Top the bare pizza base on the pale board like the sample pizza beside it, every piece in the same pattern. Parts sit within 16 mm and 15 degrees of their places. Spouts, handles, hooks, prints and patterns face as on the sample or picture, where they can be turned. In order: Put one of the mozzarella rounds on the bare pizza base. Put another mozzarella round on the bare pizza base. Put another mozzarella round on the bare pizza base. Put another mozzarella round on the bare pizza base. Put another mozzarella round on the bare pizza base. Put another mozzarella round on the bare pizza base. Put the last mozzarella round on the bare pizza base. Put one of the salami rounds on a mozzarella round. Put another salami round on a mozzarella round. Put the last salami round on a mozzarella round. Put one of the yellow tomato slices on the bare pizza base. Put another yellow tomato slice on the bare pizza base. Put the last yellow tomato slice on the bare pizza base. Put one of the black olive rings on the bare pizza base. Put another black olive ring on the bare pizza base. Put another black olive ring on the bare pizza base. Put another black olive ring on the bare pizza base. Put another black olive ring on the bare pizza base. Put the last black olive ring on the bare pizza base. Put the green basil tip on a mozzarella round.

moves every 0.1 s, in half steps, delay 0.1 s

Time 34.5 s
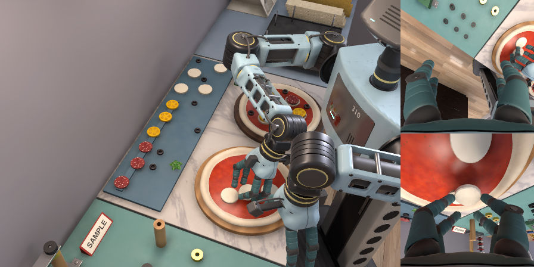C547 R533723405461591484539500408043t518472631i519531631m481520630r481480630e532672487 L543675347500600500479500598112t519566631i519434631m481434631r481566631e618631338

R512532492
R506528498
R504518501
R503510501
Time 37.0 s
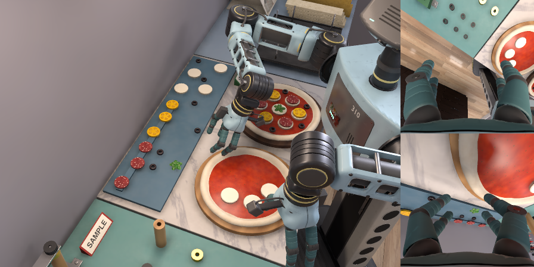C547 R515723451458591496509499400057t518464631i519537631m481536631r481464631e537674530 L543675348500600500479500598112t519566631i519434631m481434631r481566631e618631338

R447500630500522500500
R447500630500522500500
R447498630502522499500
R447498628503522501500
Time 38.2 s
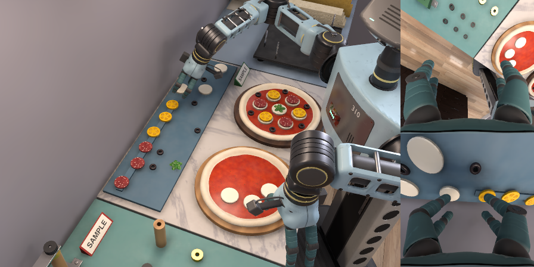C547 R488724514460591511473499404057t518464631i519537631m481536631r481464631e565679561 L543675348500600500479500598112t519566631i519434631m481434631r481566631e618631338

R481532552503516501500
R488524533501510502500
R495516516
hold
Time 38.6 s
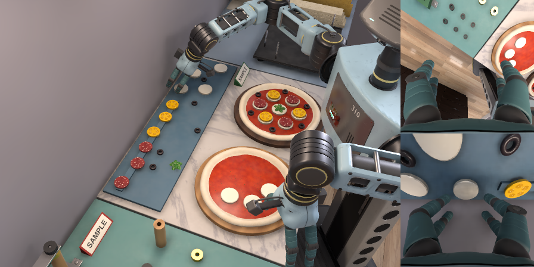C547 R484730525461591515464500407057t518464631i519537631m481536631r481464631e567680562 L543675348500600500479500598112t519566631i519434631m481434631r481566631e618631338

hold
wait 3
R504498499
R503498497
hold
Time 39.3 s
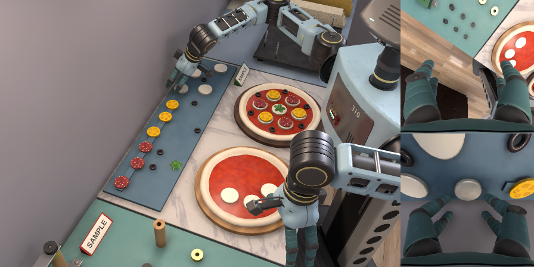C547 R484731525460591515463500407057t518464631i519537631m481536631r481464631e567680562 L543675348500600500479500598112t519566631i519434631m481434631r481566631e618631338

hold
hold
R501510497
R501520497
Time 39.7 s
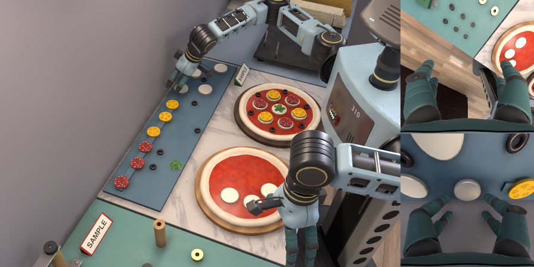C547 R484731525460591515463500407057t518464631i519537631m481536631r481464631e567680562 L543675348500600500479500598112t519566631i519434631m481434631r481566631e618631338

R503520497
hold
R502504499
hold
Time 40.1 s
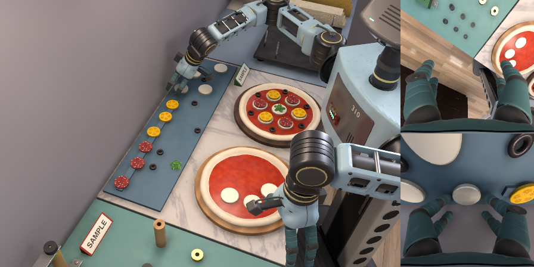C547 R484733525460591515463500407057t518464631i519537631m481536631r481464631e567681562 L543675348500600500479500598112t519566631i519434631m481434631r481566631e618631338

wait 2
R502502499t500505500i500490500m500495500r500505500
R502504499
Ri500495500
Rt500505500i500495500m500495500r500505500
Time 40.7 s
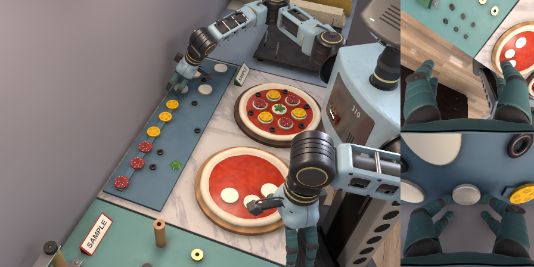C547 R484733525460591515463499407050t518466631i519533631m481533631r481466631e567681562 L543675348500600500479500598112t519566631i519434631m481434631r481566631e618631338

R501498502t500505500i500495500m500495500r500505500
R501490502
R501474502t500501500i500497499m500498500r500502500
R503462501t500503499i500492498m500495499r500505499
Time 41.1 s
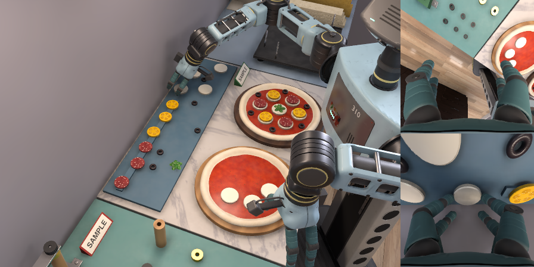C547 R484733525461591515463499407045t518470631i519531631m481528631r481471631e567681562 L543675348500600500479500598112t519566631i519434631m481434631r481566631e618631338

R504466501
Rt500505499i500492499m500494499r500506499
R502492499t500506499
Re495492497 Le500500500
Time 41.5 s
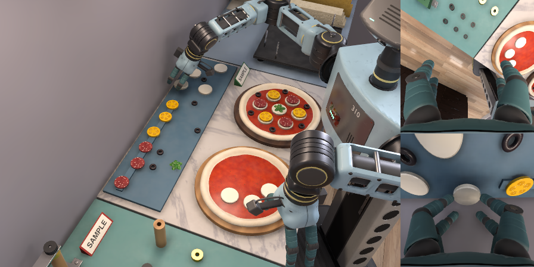C547 R484728525460591515463500407044t518470631i519530631m481524630r481476630e567680562 L543675348500600500479500598112t519566631i519434631m481434631r481566631e618631338

hold
hold
hold
hold
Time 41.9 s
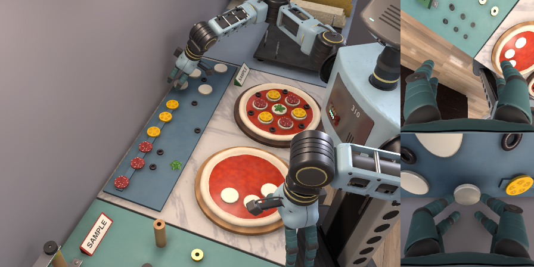C547 R484728525460591515463500407043t518471631i519530631m481522630r481478630e567679562 L543675348500600500479500598112t519566631i519434631m481434631r481566631e618631338

hold
R506488486
R513478469
R523470442
R531472421
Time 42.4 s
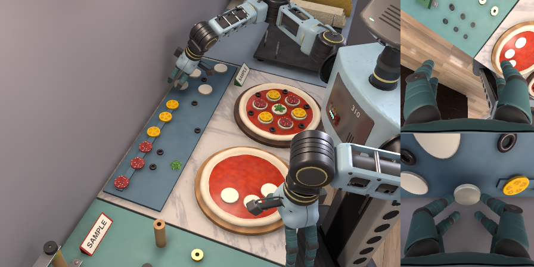C547 R484727523460591515463500407043t518471631i519530631m481522630r481478630e566679562 L543675348500600500479500598112t519566631i519434631m481434631r481566631e618631338

R539478399
R544486383
R548492373
R549496371e432488444
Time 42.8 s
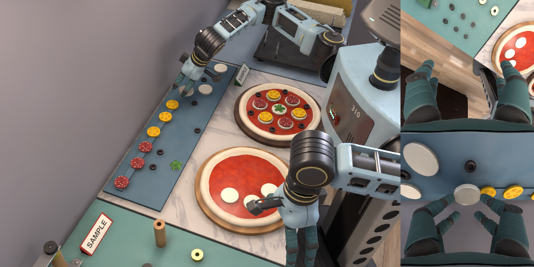C547 R490723508460590516463500407043t518471631i519530631m481522630r481478630e561678558 L543675348500600500479500598112t519566631i519434631m481434631r481566631e618631338

R549498373e428486433
R549498373e427486425
R548498373e429486418
R548498373
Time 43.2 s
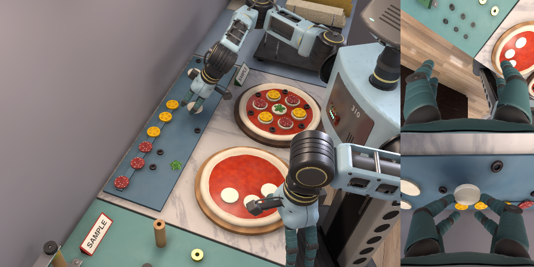C547 R497723487460590516463500407043t518471631i519530631m481522630r481478630e549676549 L543675348500600500479500598112t519566631i519434631m481434631r481566631e618631338

R548498373
R549498373
R549500373
R549500373
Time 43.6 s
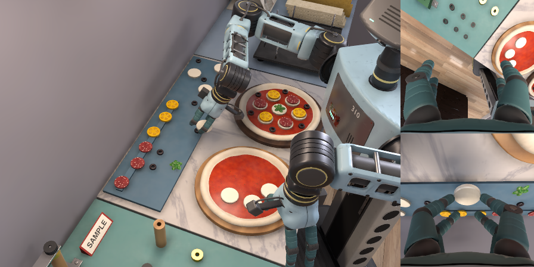C547 R504722466460590516463500407043t518471631i519530631m481522630r481478630e538674533 L543675348500600500479500598112t519566631i519434631m481434631r481566631e618631338

R549500373e465492377
R548498373e475488376
R546498382e487474380
R542500394e497472392
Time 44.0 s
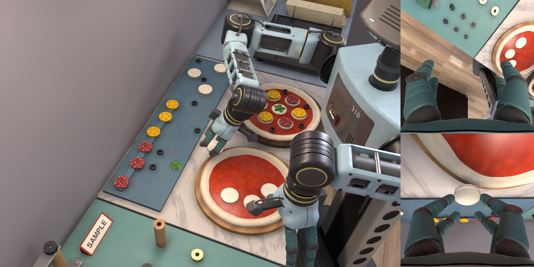C547 R512723445461590516463500407043t518471631i519530631m481522630r481478630e531673513 L543675348500600500479500598112t519566631i519434631m481434631r481566631e618631338

R533508418
R525518440
R516528463
R510534480
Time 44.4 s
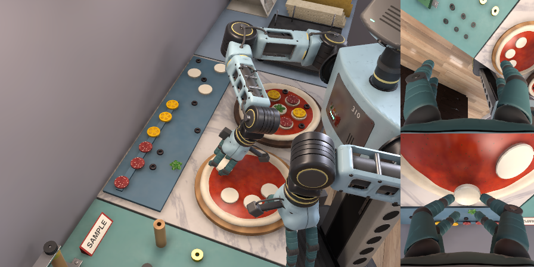C547 R518724430460590516463500407043t518471631i519530631m481522630r481478630e531670497 L543675347500600500479500598112t519566631i519434631m481434631r481566631e618631338

R504530492
R503524497
R503514501
hold
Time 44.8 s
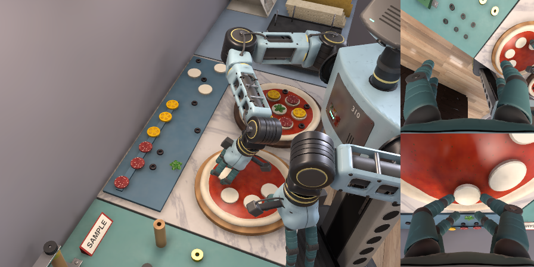C547 R519729427461591516463500407043t518471631i519530631m481522630r481478630e531673494 L543675348500600500479500598112t519566631i519434631m481434631r481566631e618631338

hold
hold
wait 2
R499500504
hold
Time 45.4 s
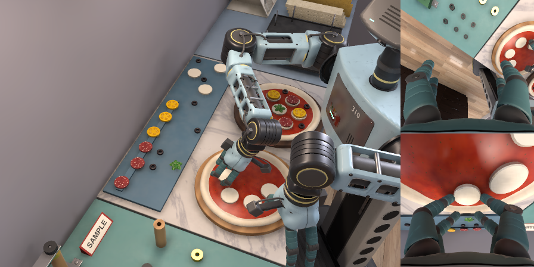C547 R519730427460591515463500407043t518471631i519530631m481522630r481478630e531673494 L543675348500600500479500598112t519566631i519434631m481434631r481566631e618631338

hold
hold
hold
R501492504t500502500i500496499
R501484504t500499500i500499500
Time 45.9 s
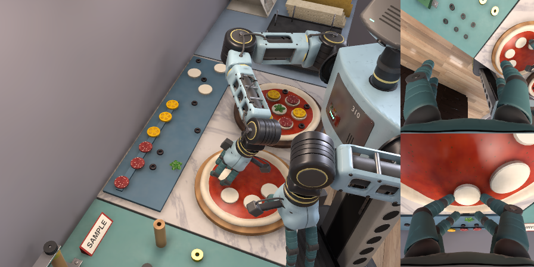C547 R518730427460591515463500407043t518471631i519530631m481522630r481478630e531673494 L543675348500600500479500598112t519566631i519434631m481434631r481566631e618631338

R501474504t500498500i500502500m500502500r500498500
R502468506t500496500i500504500m500505500r500495500
R500466521t500492500i500508500m500513501r500488501
R496468541499500498500t500495500i500506500m500512501r500488501
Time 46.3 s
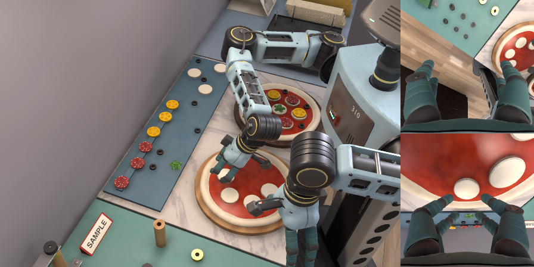C547 R518726427460591515463500407048t518468631i519532631m481524630r481475630e531672495 L543675347500600500479500598112t519566631i519434631m481434631r481566631e618631338

R491478570i500503500m500510501r500490501
R486488595499500496500e503490596
R483496617e510496616
R483500629499502496500
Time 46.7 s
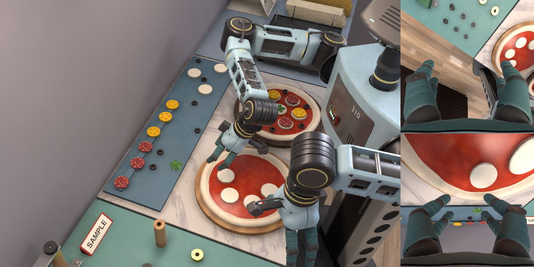C547 R517723438461591514463499407057t518463631i519537631m481535631r481465631e531670504 L543675347500600500479500598112t519566631i519434631m481434631r481566631e618631338

R483500638
R482500640501502496500
R482500640
R482500640501500496500
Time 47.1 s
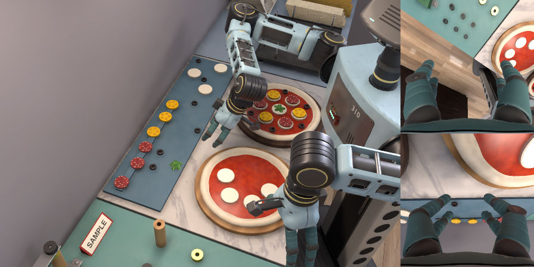C547 R514723460463592514463499407057t518463631i519537631m481536631r481464631e535671526 L543675348500600500479500598112t519566631i519434631m481434631r481566631e618631338

R481500638
R481500638
R482502640501502497500
R482502640501502496500
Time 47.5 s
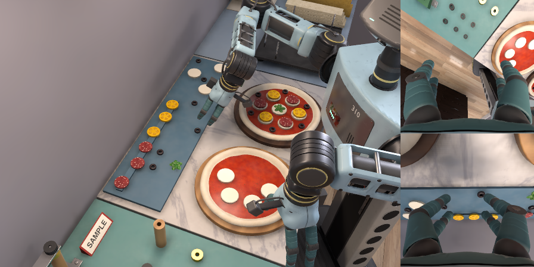C547 R511723482464593513463499407057t518463631i519537631m481536631r481464631e548674547 L543675348500600500479500598112t519566631i519434631m481434631r481566631e618631338

R482500640
R483502636
R483510629499500498500
R484522621
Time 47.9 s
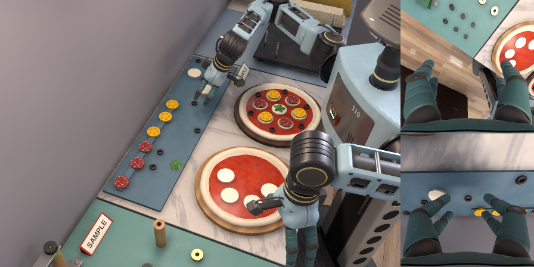C547 R508723505466593513463499407057t518463631i519537631m481536631r481464631e565677561 L543675348500600500479500598112t519566631i519434631m481434631r481566631e618631338

R487530603499500498500
R490534581501502497500
R494530554
R496524535
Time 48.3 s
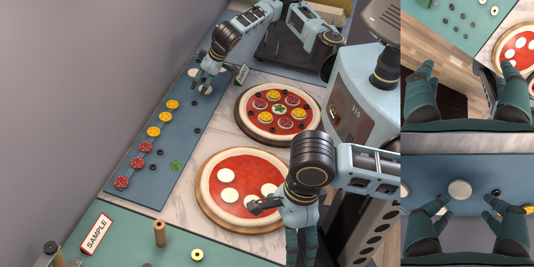C547 R505728521468594512463499407057t518463631i519537631m481536631r481464631e578680567 L543675348500600500479500598112t519566631i519434631m481434631r481566631e618631338

R500516519500500500500
hold
hold
hold
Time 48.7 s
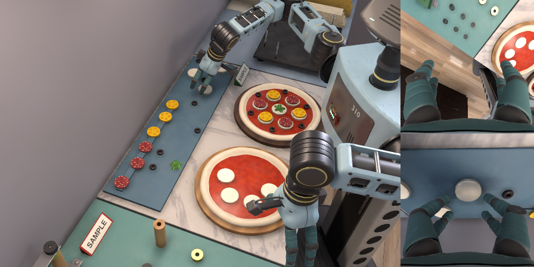C547 R505731525468594512463500407057t518463631i519537631m481536631r481464631e581680568 L543675348500600500479500598112t519566631i519434631m481434631r481566631e618631338

hold
hold
R501498497
R501498496
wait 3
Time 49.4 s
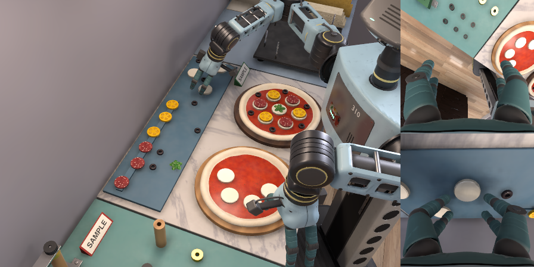C547 R505731524468594512463500407057t518463631i519537631m481536631r481464631e580680567 L543675348500600500479500598112t519566631i519434631m481434631r481566631e618631338

hold
R504510499
R504522499
R504522499
hold
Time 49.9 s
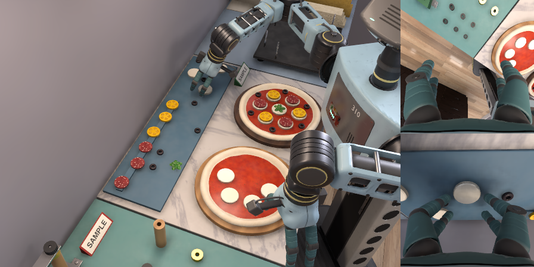C547 R505733524468594512463499407057t518463631i519537631m481536631r481464631e580680567 L543675348500600500479500598112t519566631i519434631m481434631r481566631e618631338

hold
hold
R502502499t500505500i500495500m500495500r500505500
R502504499
Rm500495500r500505500
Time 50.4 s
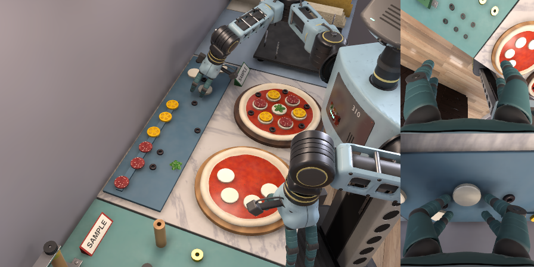C547 R505734524468594512463499407056t518464631i519536631m481535631r481465631e580680568 L543675348500600500479500598112t519566631i519434631m481434631r481566631e618631338

Rt501505500i500495500m500495500r500505500
R501496502i500495500m500495500r500505500
R501488502t500505500
R501474502t500504500i500495500
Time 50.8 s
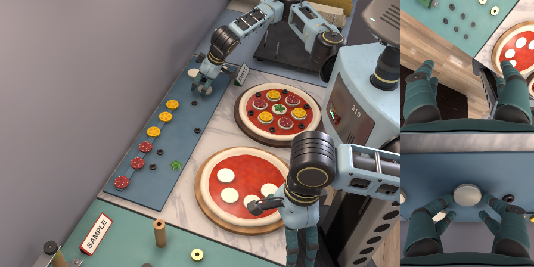C547 R505734524468594512463499407048t518469631i519533631m481529631r481471631e580680567 L543675348500600500479500598112t519566631i519434631m481434631r481566631e618631338

R502464499t500501500m500497499r500503499
R504468499t500503500i500493499m500494499r500506499
hold
Rt500505499i500492499m500494499r500506499
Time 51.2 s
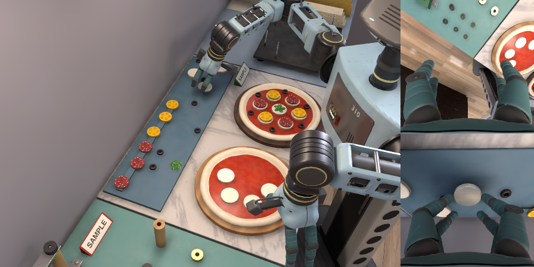C547 R505729524468594512463499407045t519470631i519531631m481526631r481474631e580680567 L543675348500600500479500598112t519566631i519434631m481434631r481566631e618631338

Rt500506499
Ri500492499m500496499r500504499
hold
R504492492
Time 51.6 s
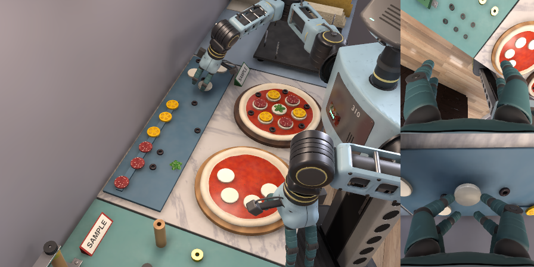C547 R505728524468594512463500407043t519471631i519531631m481520630r481480630e580680567 L543675348500600500479500598112t519566631i519434631m481434631r481566631e618631338

R508482479
R514474453
R523472428
R530476402
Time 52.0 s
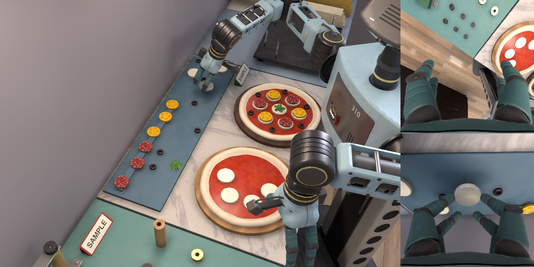C547 R506726520468594512463499407043t519471631i519530631m481519629r481481629e579679567 L543675348500600500479500598112t519566631i519434631m481434631r481566631e618631338

R536482383e421482464 Le496500501
R539488372
R539492368
R541496365
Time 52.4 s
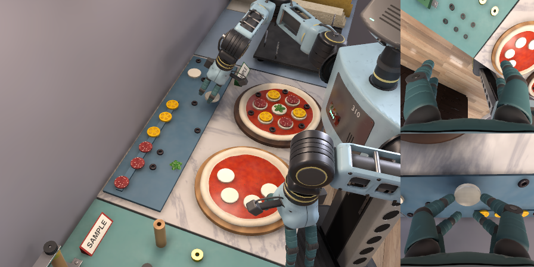C547 R511723501468594513463500407043t519471631i519530631m481519629r481481629e567677562 L543675348500600500479500598112t519566631i519434631m481434631r481566631e618631338

R541498365
R543500364e399476402
R543500364e406474390
R543500364
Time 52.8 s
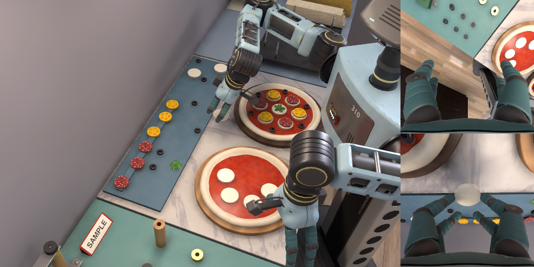C547 R517723479468594513462500407043t519471631i519530631m481519629r481481629e550674549 L543675348500600500479500598112t519566631i519434631m481434631r481566631e618631338

R540498363
R540498363
R540500363
R543500364e462490357
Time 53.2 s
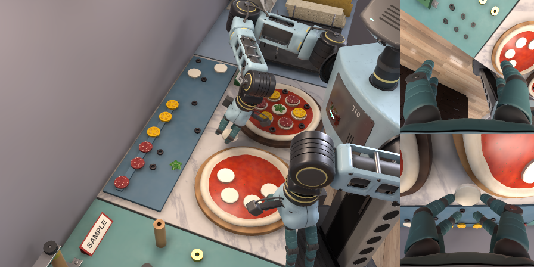C547 R523723457468594513462500407043t519471631i519530631m481519629r481481629e536670529 L543675348500600500479500598112t519566631i519434631m481434631r481566631e618631338

R543500364e476488354
R540498370
R537500381
R531504400
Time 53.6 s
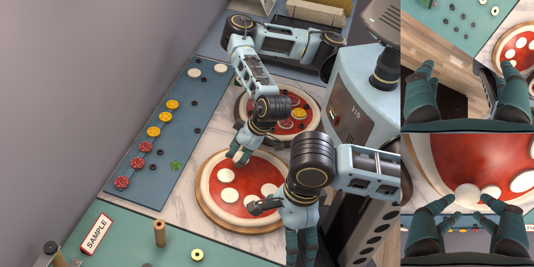C547 R530723435468594514462501407043t519471631i519530631m481519629r481481629e531668505 L543675347500600500479500598112t519566631i519434631m481434631r481566631e618631338

R525514421
R516524446
R510532467
R506534486
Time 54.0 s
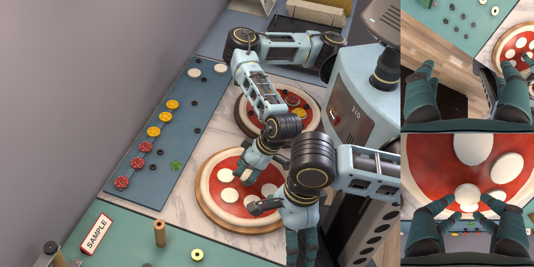C547 R533725422468594513462500407043t519471631i519530631m481519629r481481629e532669490 L543675347500600500479500598112t519566631i519434631m481434631r481566631e618631338

R503528495
R502520499
hold
hold
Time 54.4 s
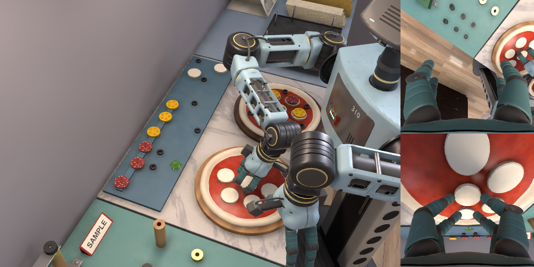C547 R534730421468594513463500407043t519471631i519530631m481519629r481481629e532672487 L543675348500600500479500598112t519566631i519434631m481434631r481566631e618631338

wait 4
R499498504
R500498506
hold
hold
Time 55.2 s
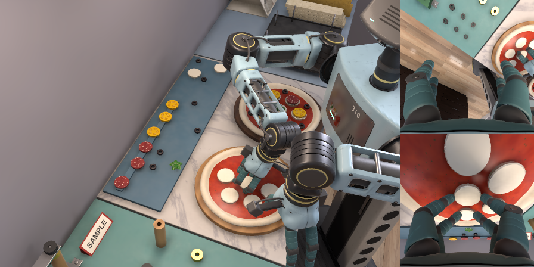C547 R534730421468594512463500407043t519471631i519530631m481519629r481481629e532672488 L543675347500600500479500598112t519566631i519434631m481434631r481566631e618631338

hold
hold
R503494501t500502499i500496499
R503486501t500499500i500499500
R501476504t500498500i500502500m500502500r500498500
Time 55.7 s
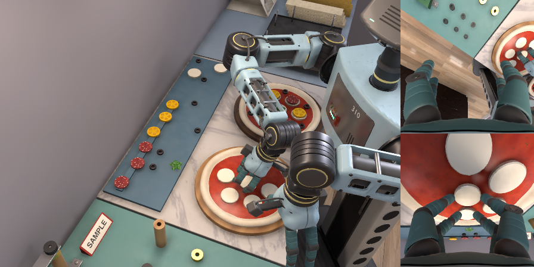C547 R534730421468594512463500407043t519471631i519531631m481519629r481481629e532672488 L543675347500600500479500598112t519566631i519434631m481434631r481566631e618631338

R500468506t500496500i500504500m500505500r500495500
R495466523t500491500i500509500m500515501r500485501
R488468542501500502500t500494500i500506500m500515501r500485501
R480478574t500497500i500502500m500512501r500488501
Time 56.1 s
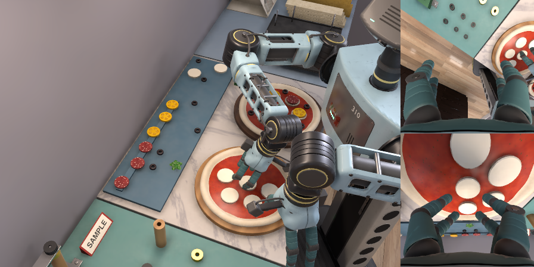C547 R533725422468594512463499407055t519464631i519536631m481526630r481474630e532670489 L543675347500600500479500598112t519566631i519434631m481434631r481566631e618631338

R471486600m500507501r500493501e496486598
R464494623501500502500e501494621
R460498637503500501500e511500637
R458500644503500503500e523504644
